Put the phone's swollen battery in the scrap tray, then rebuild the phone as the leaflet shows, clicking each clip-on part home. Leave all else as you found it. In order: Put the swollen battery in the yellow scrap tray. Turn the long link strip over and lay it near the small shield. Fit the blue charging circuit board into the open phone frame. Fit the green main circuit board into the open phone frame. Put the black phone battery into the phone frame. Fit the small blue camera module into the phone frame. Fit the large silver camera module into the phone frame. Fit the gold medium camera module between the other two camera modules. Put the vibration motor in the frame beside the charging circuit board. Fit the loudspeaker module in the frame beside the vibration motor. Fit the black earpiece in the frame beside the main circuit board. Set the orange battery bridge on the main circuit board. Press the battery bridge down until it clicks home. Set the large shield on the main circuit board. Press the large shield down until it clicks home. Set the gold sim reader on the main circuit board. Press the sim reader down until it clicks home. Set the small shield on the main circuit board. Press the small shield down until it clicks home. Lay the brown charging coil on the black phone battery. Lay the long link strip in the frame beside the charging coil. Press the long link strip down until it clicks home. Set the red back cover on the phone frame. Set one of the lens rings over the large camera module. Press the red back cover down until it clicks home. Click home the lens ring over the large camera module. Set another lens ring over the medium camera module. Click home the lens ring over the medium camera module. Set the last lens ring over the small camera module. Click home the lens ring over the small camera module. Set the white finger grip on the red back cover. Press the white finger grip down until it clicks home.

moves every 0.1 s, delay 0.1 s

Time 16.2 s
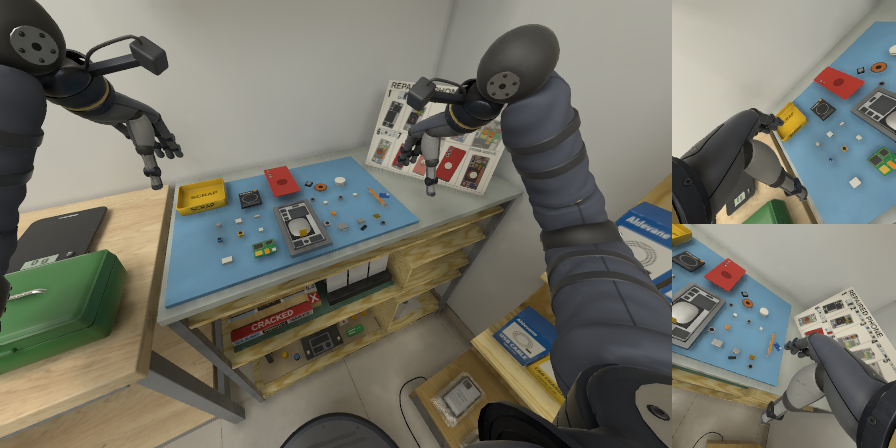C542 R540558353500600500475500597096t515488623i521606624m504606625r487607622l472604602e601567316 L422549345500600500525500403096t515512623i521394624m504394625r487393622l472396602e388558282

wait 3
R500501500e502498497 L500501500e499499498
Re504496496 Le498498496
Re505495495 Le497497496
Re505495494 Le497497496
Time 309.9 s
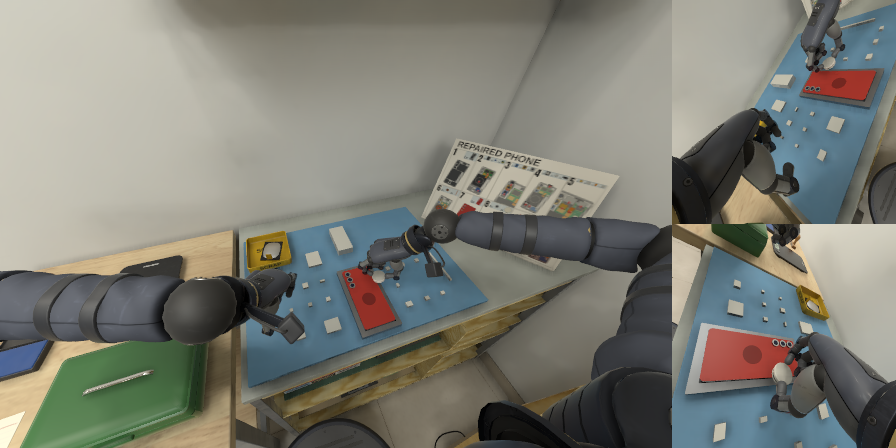C542 R528628339498600499402498521016t517525606i518569608m506544567r490541560l478541554e620557299 L473609306500600500472500404028t516483607i516423607m506457574r490460566l479461560e384557278

R487505479500512501500e500513498
R493504488500508501500e499506500
R496502495500504501500
R498501498
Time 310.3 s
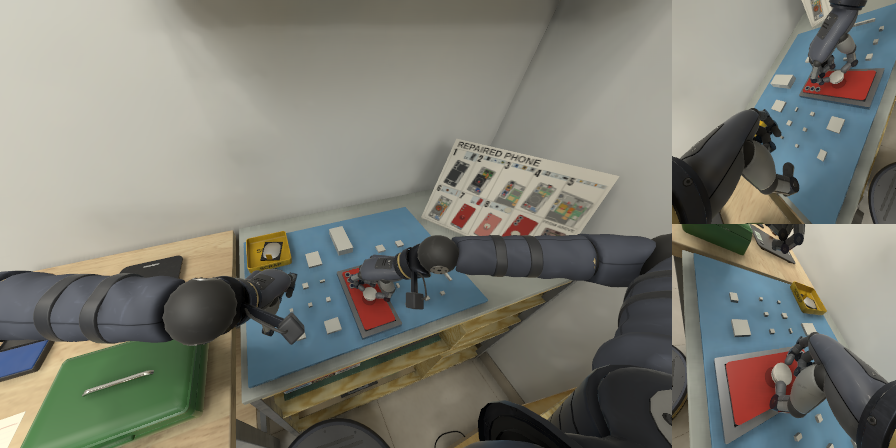C542 R522629327497600499409497542016t518525607i517568608m506544567r490542559l478541553e620561298 L473609306500600500472500404028t516483607i516423607m506457574r490460566l479461560e384557278

hold
hold
R502504501501501499500
R502508502
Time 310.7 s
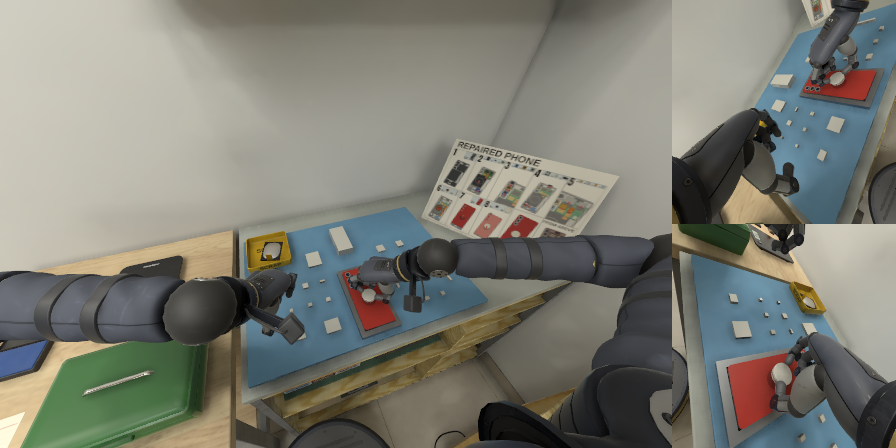C542 R521630327496600499410497544016t518525607i517568608m506544567r490542559l478541553e620561298 L473609306500600500472500404028t516483607i516423607m506457574r490460566l479461560e384557278

R501508502
R501506501
R500504500
R500503500i500497499
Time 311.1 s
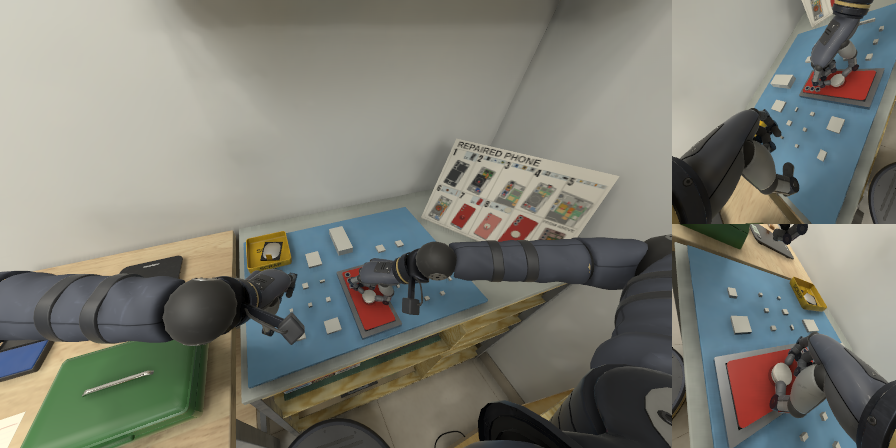C542 R522633327497600499411497545016t518525607i517568608m506544567r490542559l478541553e619562298 L473609306500600500472500404028t516483607i516423607m506457574r490460566l479461560e384557278

Rt500501500i500499500
Rt500499500i500501501
Rt500498500i500503501
Rt499496500i499504500
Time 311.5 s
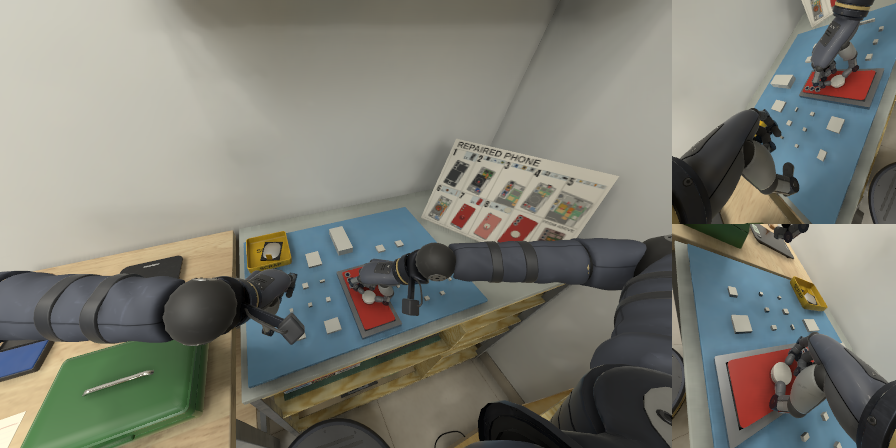C542 R521633328497600500411497545017t518524607i517568608m506544567r490542559l478541553e619563299 L473609306500600500472500404028t516483607i516423607m506457574r490460566l479461560e384557278

hold
hold
Rt499500500i500501500m500500503r500499503l500499502
Rm500500505r500498503l501499504
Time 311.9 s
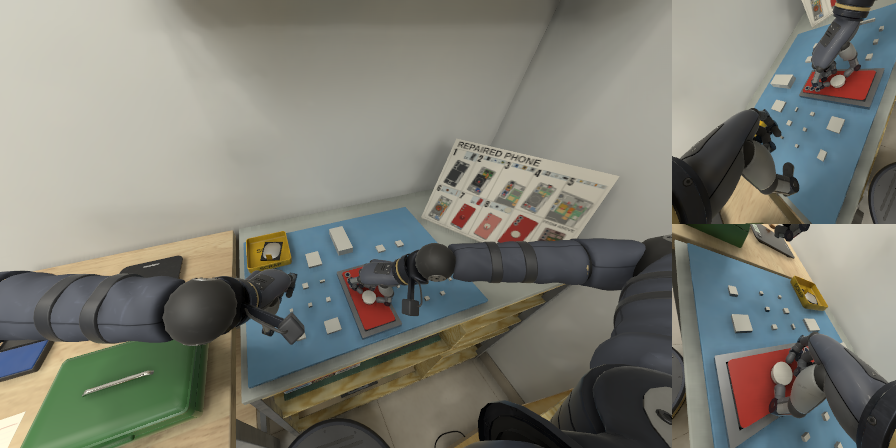C542 R522634327497600499411497545022t517520607i517572608m506544567r490542559l478541553e619563299 L473609306500600500472500404028t516483607i516423607m506457574r490460566l479461560e384557278

R500497500m500500506r500498504
R500495500t500505500i500496500m500500505r500499505l501499504
R500494500501500500500t501506500i501495500
R500495500502500499500i501495500
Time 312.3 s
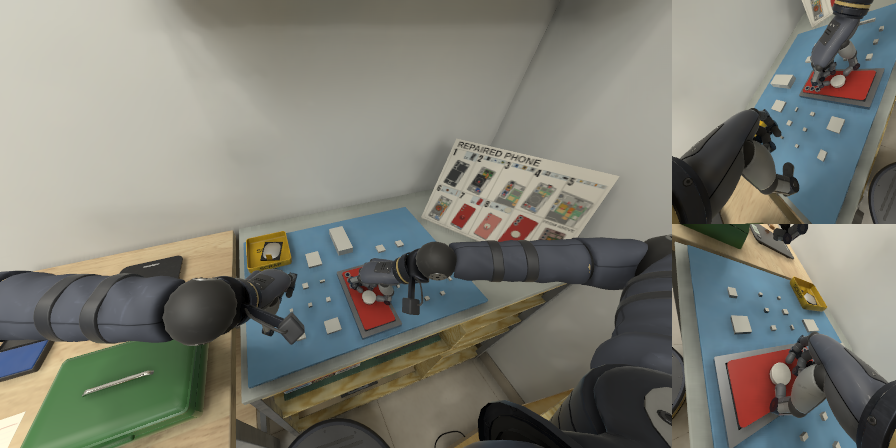C542 R522633327497600499411497545021t516521607i517572608m506543573r490540564l479539558e619562298 L473609306500600500472500404028t516483607i516423607m506457574r490460566l479461560e384557278

Ri501495500
R500499500501500500500i500495500
Rt500501500i500495500
R500500500t500502500i500495500
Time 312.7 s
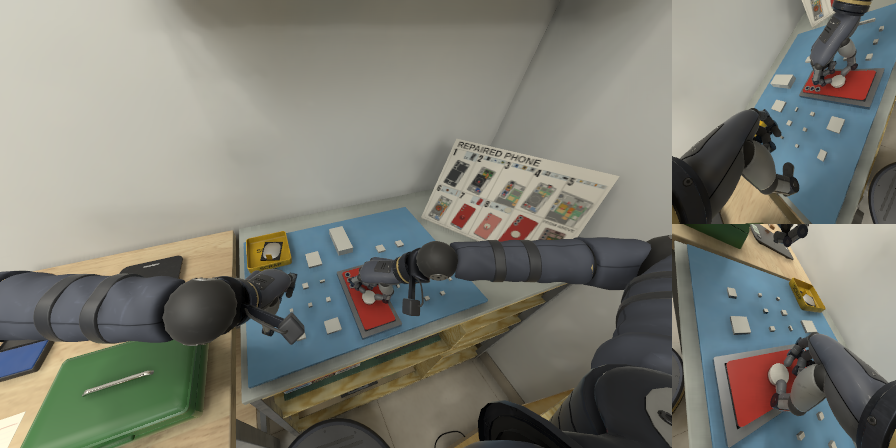C542 R522631327498600502411497545012t517527607i518565608m506543574r490540566l479539559e620562298 L473609306500600500472500404028t516483607i516423607m506457574r490460566l479461560e384557278

Rt500504500i501495500
Rt500504500i501495500
Rt500504500i501495500
Rt500504500i500495500
